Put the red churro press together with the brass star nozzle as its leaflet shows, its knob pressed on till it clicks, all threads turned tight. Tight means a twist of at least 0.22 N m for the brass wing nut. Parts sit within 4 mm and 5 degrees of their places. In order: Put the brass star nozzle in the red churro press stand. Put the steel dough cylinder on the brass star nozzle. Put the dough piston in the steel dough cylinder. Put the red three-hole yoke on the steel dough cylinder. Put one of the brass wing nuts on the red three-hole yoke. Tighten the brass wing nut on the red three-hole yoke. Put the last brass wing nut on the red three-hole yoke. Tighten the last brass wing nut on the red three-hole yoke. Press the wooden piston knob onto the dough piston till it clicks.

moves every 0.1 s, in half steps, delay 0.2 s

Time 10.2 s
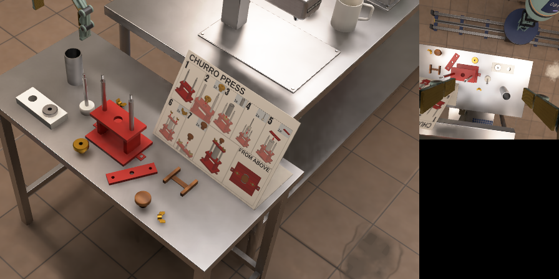C548 R421781599500600500423500564176e325635567

hold
R501510496500498500500
R504528487500494500500
R509558477500492500500
R512586468500494500496
R511604464
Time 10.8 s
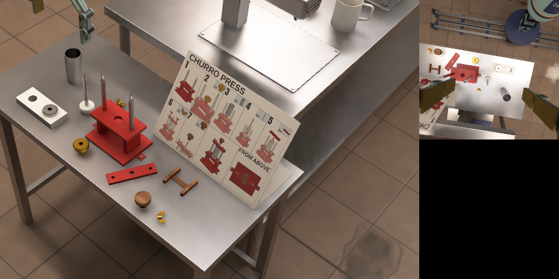C548 R421785597500600500421500562176e326636567

R513610462500498500482
R514606460500498498500
R516600459500496498465
R514588460500496498500
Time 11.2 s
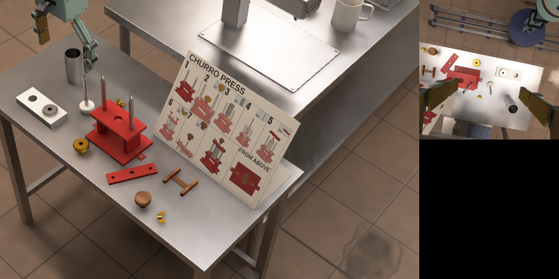C548 R424806590499600500420499560157e338642566

R515572462500496498460
R513564466499496496473
R511564466499498496463
R511574462500498498500
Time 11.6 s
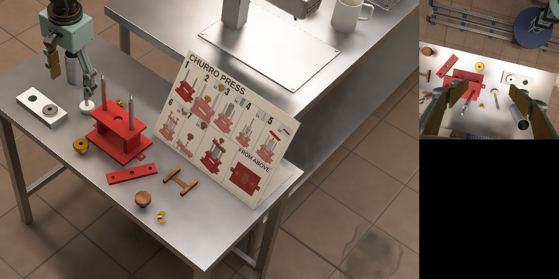C548 R427823582499600500418499557109e350650564

R514586458500496498476
R513596452498492498500
R513602452498490498500
R510596460500490498500
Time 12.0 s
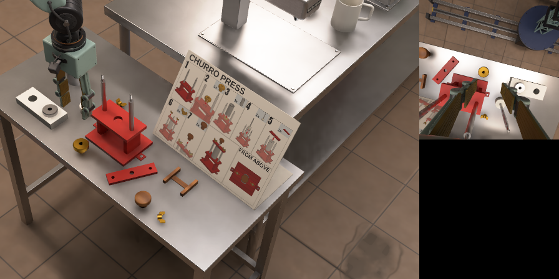C548 R430839574499600501417499555071e360658562

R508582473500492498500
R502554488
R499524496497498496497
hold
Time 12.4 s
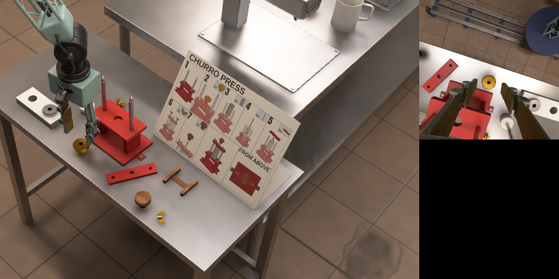C548 R432858567499600501413499550071e372670558

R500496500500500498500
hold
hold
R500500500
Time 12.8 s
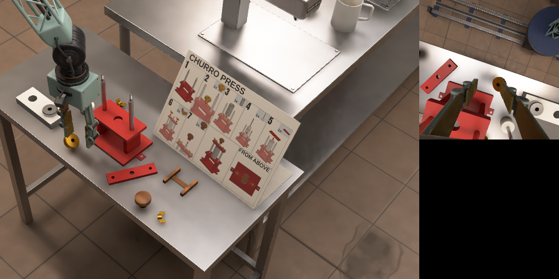C548 R432859567500600500413500549068e374672559

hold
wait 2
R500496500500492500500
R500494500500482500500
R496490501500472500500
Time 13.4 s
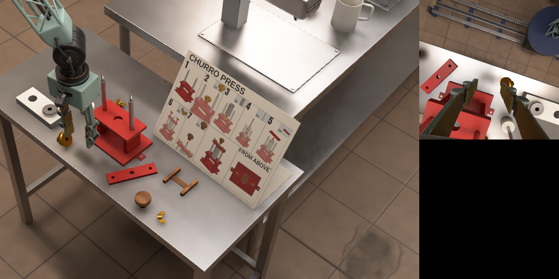C548 R432859566500600500413500549068e374672558

R492488501500464500500
R484484504500462500500
R477482505500462500500
R475486506500462500500
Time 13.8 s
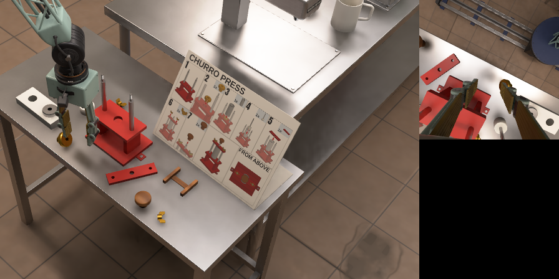C548 R431858567500600500406500533068e372671558

R476490503500462502500
R484496504500462502500
R488498504500462502500
R494500503500462500500
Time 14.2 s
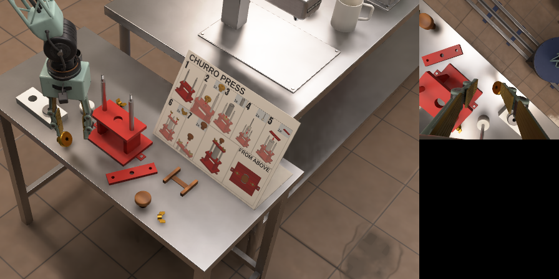C548 R426855568501600500400501506068e369667559

R496500503500462500500
R496500503500462500500
R496500503500462500500
R496500503500462500500
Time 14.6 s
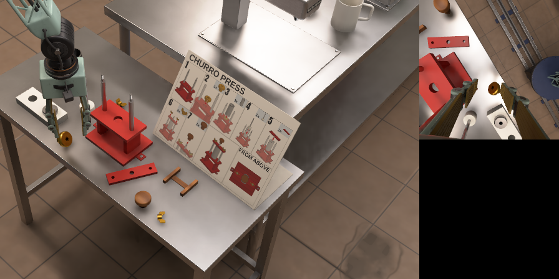C548 R425854568501600500402501478068e368666559

R496500503500462500500
R494500503498462500500
R492500501500462500500
R492500503500462502500
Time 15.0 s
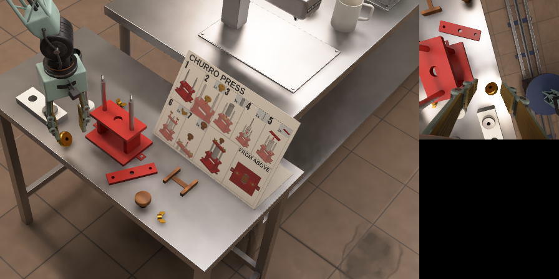C548 R424854569500600500412501452068e368666560

R494500503500462502500
R497502507500462500500
R497502507500462500500
R497502508500462500500
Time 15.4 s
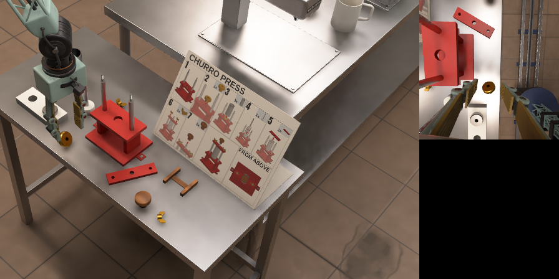C548 R423854569500600500429500430068e368666560

R497504508500464500500
R499510506500468500500
R498512502500476500500
R500510502500486500500
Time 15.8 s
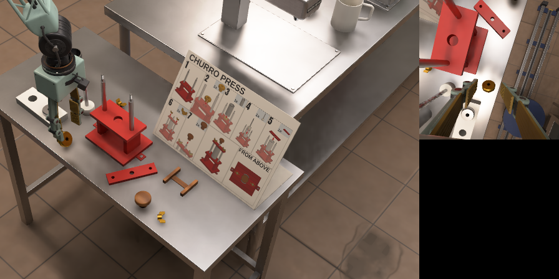C548 R422855571500600500450500413068e368666562

hold
hold
hold
R500522500
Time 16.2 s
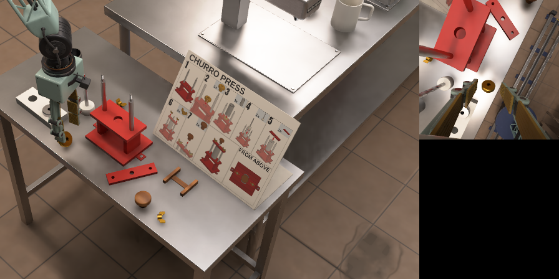C548 R422857571500600500461500408068e369667562

R500546500500502500500
R500558500
R500550500
R500528500
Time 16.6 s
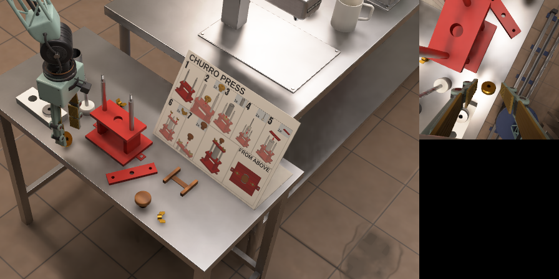C548 R422863571500600500460500408068e371670563

hold
hold
R500498500500500500460
R500502502500500500460
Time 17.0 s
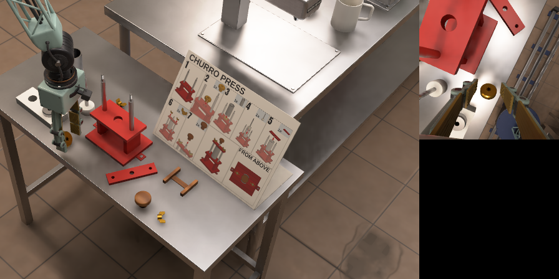C548 R422868571500600500460500408068e376675563

R500500500500500500460
R500500500500500500460
R500500500500500500460
R500500500500500500490
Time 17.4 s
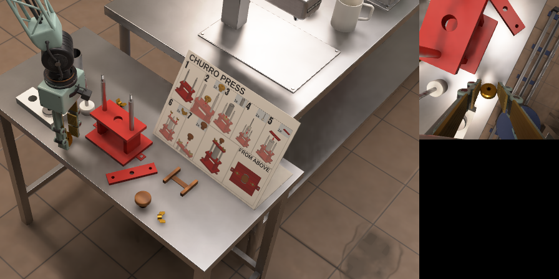C548 R422868571500600500460500408047e375675563

R500500500500500500490
R500500500500500500490
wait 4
R504468497495504495500
R511436494490508489500
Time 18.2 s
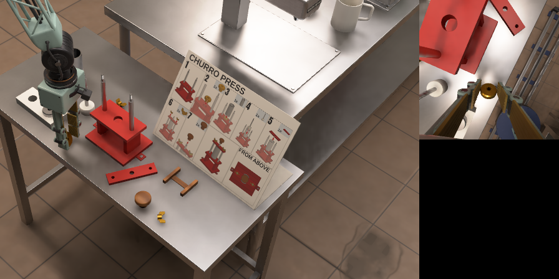C548 R422868571500600500460500408047e375675563

R521412489484510484500
R532416485479512483500
R540416482477512483500
R545410479477514479500
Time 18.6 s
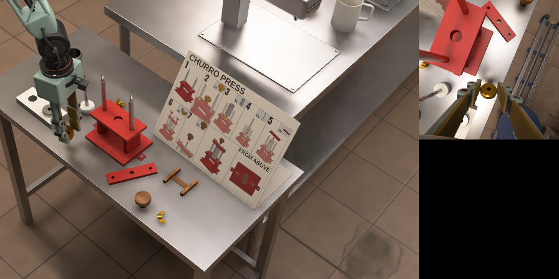C548 R424857570507600495456498410047e368667565

R556408480475514477500
R564404483474516473500
R571408490474516471500
R573414500473516470500
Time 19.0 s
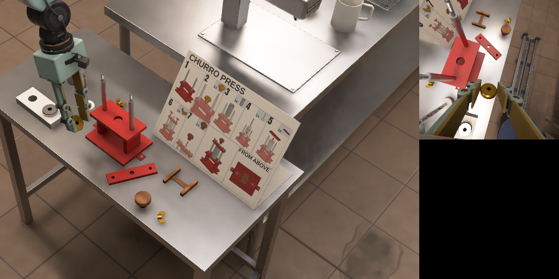C548 R433840566518596479447492416047e358658569

R570426512473514468500
R561448528473514468500
R550470541475514465500
R541500549475512465500
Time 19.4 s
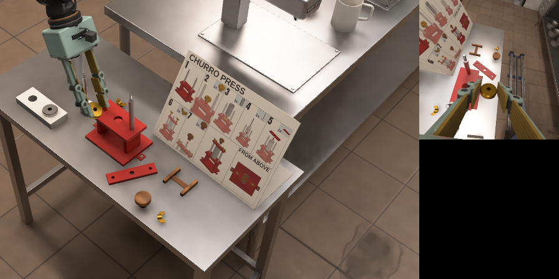C548 R446823565532587462436490424047e353655575

R531528548477510465500
R523560545479510467500
R516578540481508468500
R511578533484506474500
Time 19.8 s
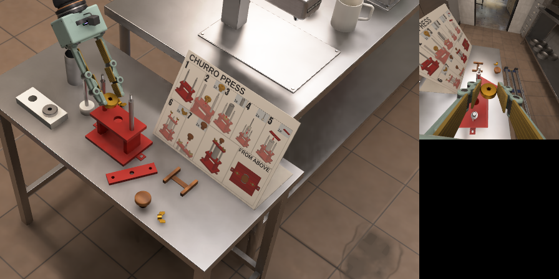C548 R455822574545571445427493432047e357665591

R505564521489504479500
R502538512
hold
R498500500500498502500
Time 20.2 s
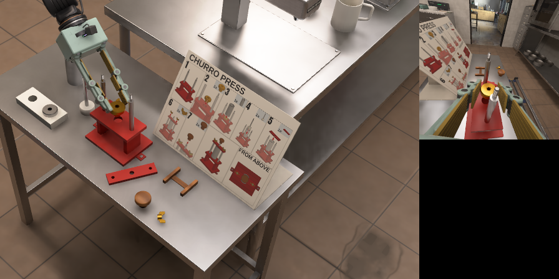C548 R457836580553555435423500437047e367684608

hold
R500500500500500500500
R500502500
R498512502
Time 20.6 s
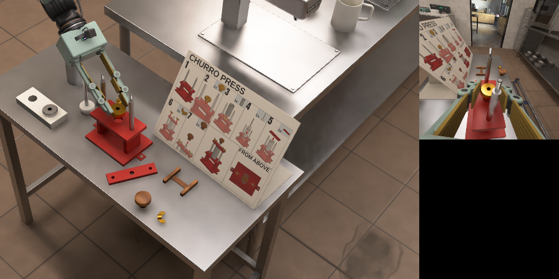C548 R457838581554554436423500436047e368686609

R498522502
R498526502
R500526500
R500526500
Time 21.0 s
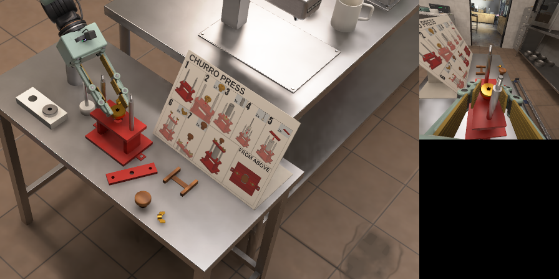C548 R457841581554554435423500436047e369688610

R500526500
R500516500
hold
hold
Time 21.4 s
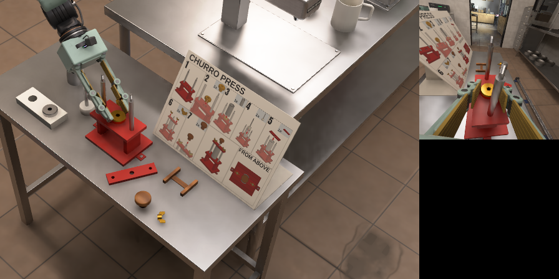C548 R457846581554554435423500436047e371692612

R500502500500500502516
hold
hold
R500500500
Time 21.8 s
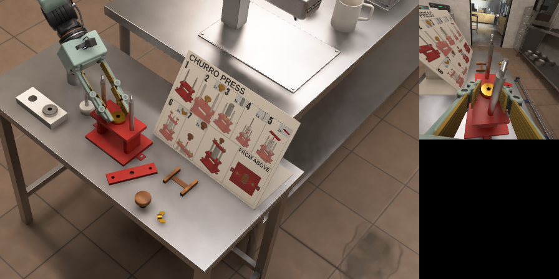C548 R457847581554554435423500436047e371693612

hold
hold
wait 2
R498478502502500502500
R493454505507500507500
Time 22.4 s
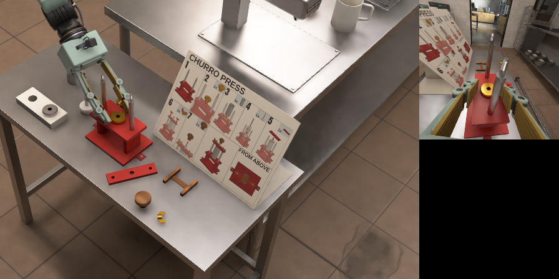C548 R457847581554554435423500436064e371693612

R478436513516500512500
R463438524523502517500
R447446542527502522500
R436454560530502526503
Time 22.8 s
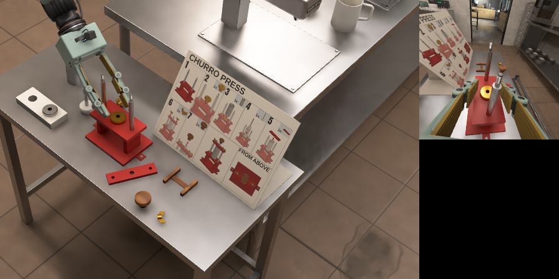C548 R455839582552559438423500436064e366684608

R432468575530500526500
R434482586530500526505
R439494594530502528500
R444500599530502528503
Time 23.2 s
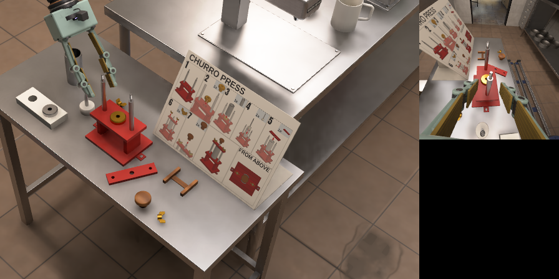C548 R443830593542577451423501436066e353666602

R446504603532500528500
R448508602532500528503
R450512602534500527500
R454518604534500527500
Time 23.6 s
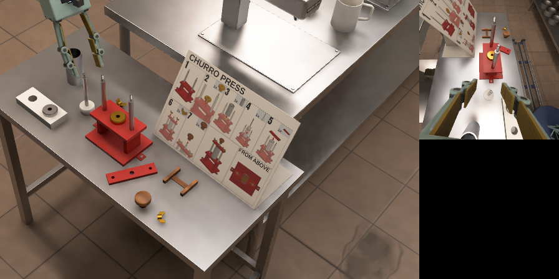C548 R431829613528590467423500436071e346660602

R454524602532500528500
R457530597530500526500
R465536576526500523500
R477534550523500517503
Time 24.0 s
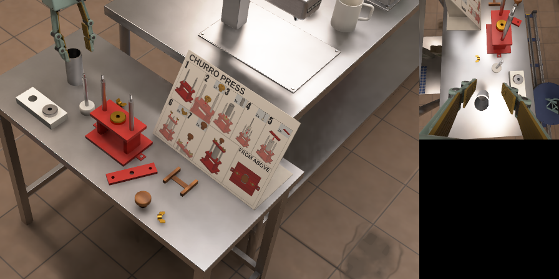C548 R422832633512598486423500436074e346661603

R487524524516500510503
hold
hold
R500502500
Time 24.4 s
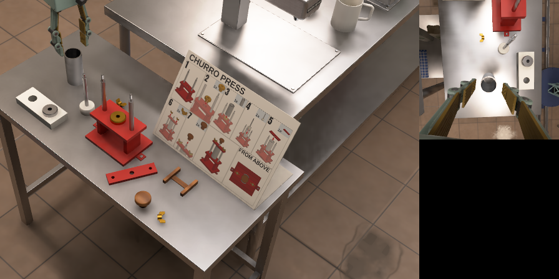C548 R417838645501600498423500436077e350665605

hold
hold
hold
R500518500500500502500
